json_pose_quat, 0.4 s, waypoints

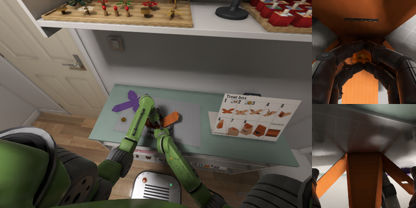R 442 35 824, 66 18 -73, -27 96 0, 126, tips 18 -85 140, 18 85 140, -18 83 141, -18 -83 141. L 485 54 833, 8 -25 -97, 96 28 0, 0, tips 18 7 146, 18 -6 146, -18 -7 145, -18 6 145. Base. Camera 104 11 1578, 58 9 -81, 15 -99 0
{"right": {"position": [0.442, 0.035, 0.824], "rotation": [0.364, -0.127, 0.922, 0.050], "gripper": 0.126, "thumb": [0.018, -0.085, 0.140], "index": [0.018, 0.085, 0.140], "middle": [-0.018, 0.083, 0.141], "ring": [-0.018, -0.083, 0.141]}, "left": {"position": [0.485, 0.054, 0.833], "rotation": [0.106, 0.596, 0.792, -0.078], "gripper": 0.000, "thumb": [0.018, 0.007, 0.146], "index": [0.018, -0.006, 0.146], "middle": [-0.018, -0.007, 0.145], "ring": [-0.018, 0.006, 0.145]}, "base": [0.000, 0.000, 0.000]}

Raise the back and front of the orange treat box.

{"right": {"position": [0.443, 0.036, 0.826], "rotation": [0.363, -0.127, 0.922, 0.051], "gripper": 0.120, "thumb": [0.018, -0.068, 0.146], "index": [0.018, 0.065, 0.147], "middle": [-0.018, 0.076, 0.145], "ring": [-0.018, -0.066, 0.147]}, "left": {"position": [0.485, 0.054, 0.831], "rotation": [0.104, 0.596, 0.793, -0.078], "thumb": [0.018, 0.004, 0.144], "index": [0.018, -0.002, 0.144], "middle": [-0.018, -0.004, 0.144], "ring": [-0.018, 0.004, 0.145]}}
